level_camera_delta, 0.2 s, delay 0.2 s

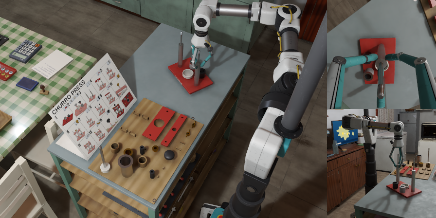R 170 1292 1304, 0 100 0, -100 0 3, 21, tips 0 -17 199, 13 9 199, -17 7 200. Base. Camera 1461, 0 78 62, 100 0 0

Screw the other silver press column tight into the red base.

R499499501500499500499t500500500i500500500m499501500
